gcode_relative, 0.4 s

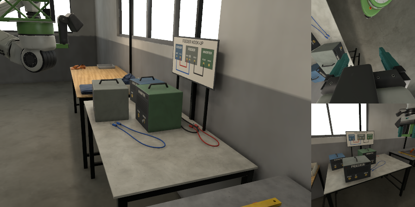R 298 382 563, -1 1 -100, -100 4 1, 94. Base. Camera 405 -1195 655, 36 89 -29, 93 -36 3

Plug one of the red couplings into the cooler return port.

M100 (base) 62.8 -35.5 -0.2
